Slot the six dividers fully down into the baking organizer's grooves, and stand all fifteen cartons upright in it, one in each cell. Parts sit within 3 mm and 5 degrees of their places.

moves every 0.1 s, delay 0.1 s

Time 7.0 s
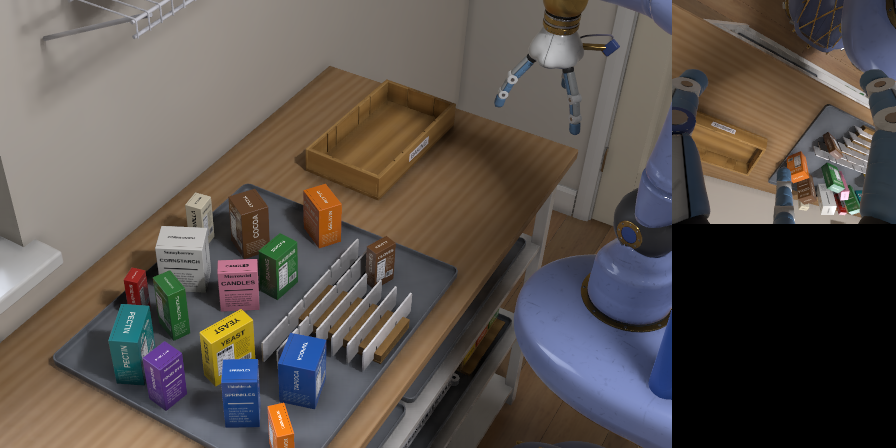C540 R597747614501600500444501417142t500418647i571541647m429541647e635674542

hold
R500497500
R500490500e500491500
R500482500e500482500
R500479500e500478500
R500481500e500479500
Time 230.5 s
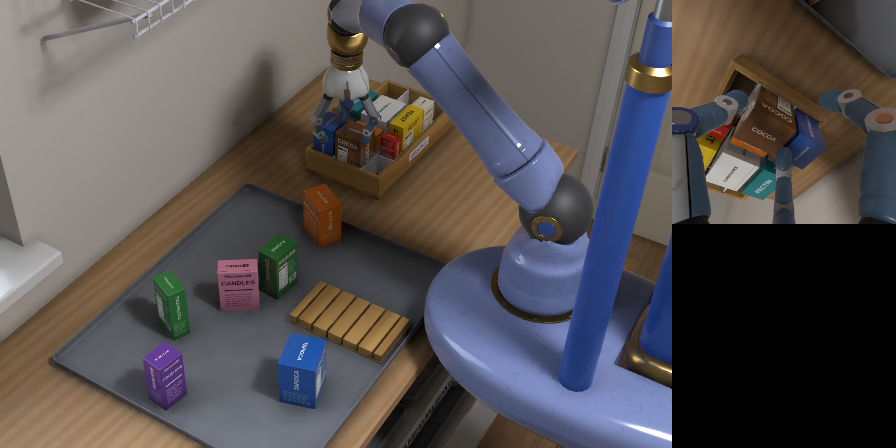C540 R508785642500600500411500545075t500454647i540523647m461522647e535692573

R468500455499486500500
R468501455499485499500
R468501456500485499500e494497475
R468500456500485500500e494498475
R468501455499486500500
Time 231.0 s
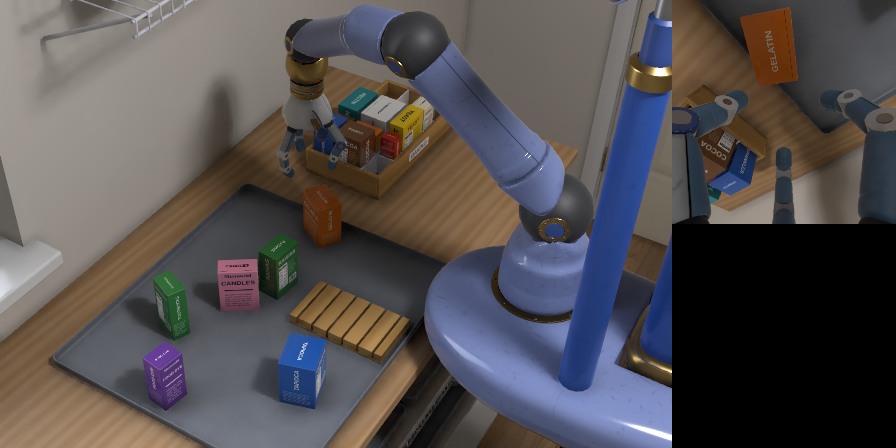C540 R490785618501600500402501519075t500454647i540523647m461522647e533687559

R469501456499486500500
R469501456500485500500
R468501456500485500500
R468501455499486500500
R468501456499486501500e492507482
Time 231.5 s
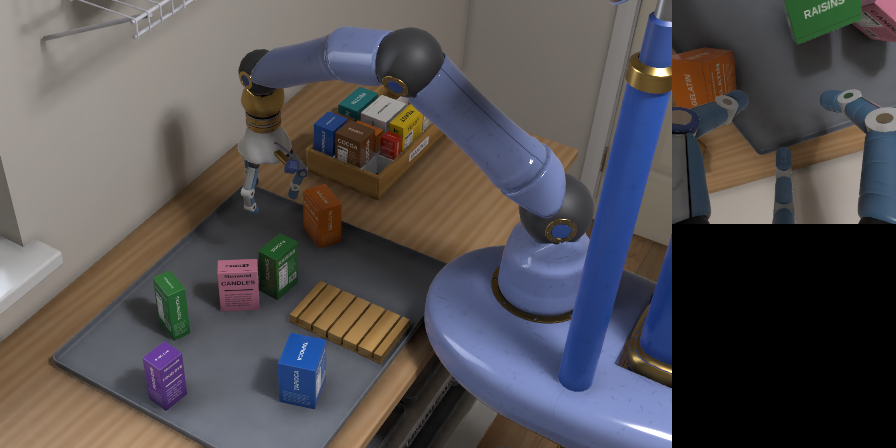C540 R473786593501600500400501491075t500454647i540523647m461522647e530687548

R468501456500485501500
R468501456500485500500
R468501456500486500500
R468502456500486501500
R469502456500485501500
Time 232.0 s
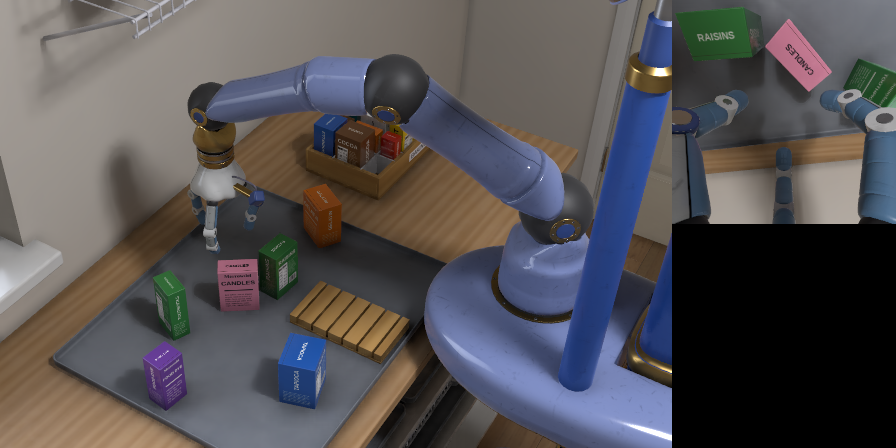C540 R457786571501600500406501467075t500454647i540523647m461522647e525693539

R470503458499486500500
R473504462499488500500e486521488
R480505472500491501500
R487505482500494501500
R494503492
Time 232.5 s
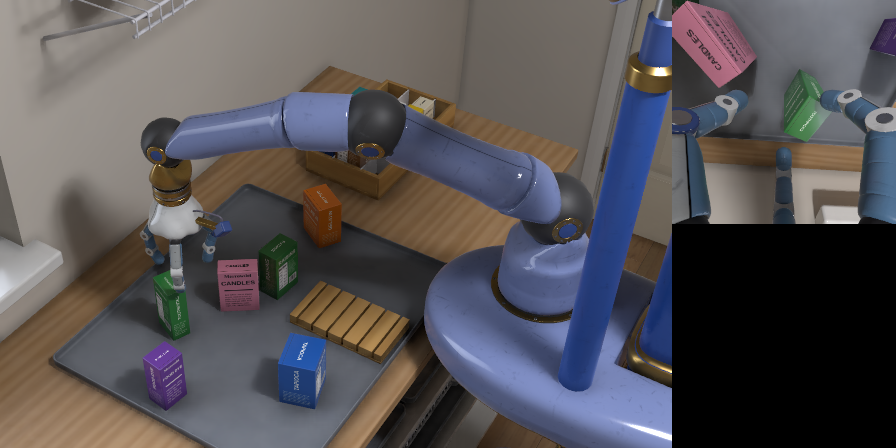C540 R442789550501600500416501445075t500454647i540523647m461522647e518703533

hold
R500500500
hold
R500501500
R500505500
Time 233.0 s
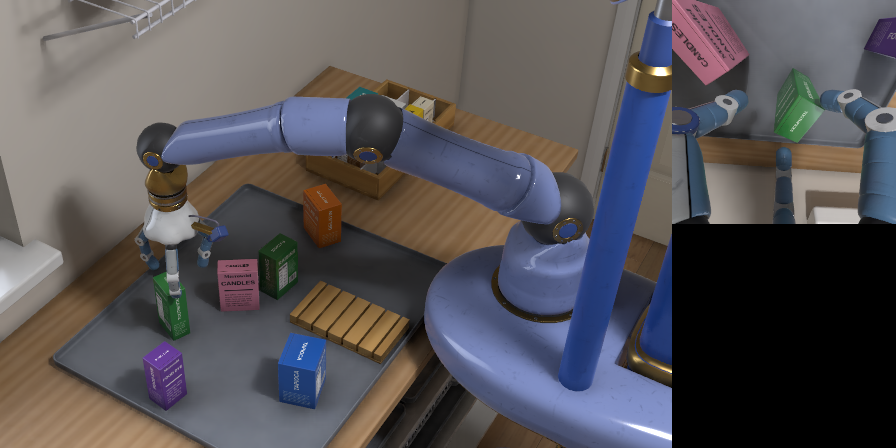C540 R440790548501600500417500444075t500454647i540523647m461522647e517705532

R500510501500500499500t500503500i498498500m503499500
R500512501t500509500i493496500m507496500
R500511500t500512500i490494500m511494500
R500506500t500512500i489494500m511494500
Rt500501499i498499499m501499499
